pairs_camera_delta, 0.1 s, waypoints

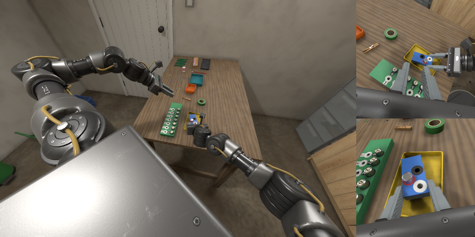R 96 35 745, -5 -23 97, 100 -4 4, 44. L -37 -134 648, 74 36 58, 16 73 -66, 24. Camera 608, 0 -67 -75

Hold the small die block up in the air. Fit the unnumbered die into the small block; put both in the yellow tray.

R: position x=+0 y=+3 z=+4 rotation rx=+0.2 ry=+0.0 rz=+0.0 grip=-10 | L: position x=+0 y=+0 z=+0 rotation rx=+0.0 ry=+0.7 rz=-0.1
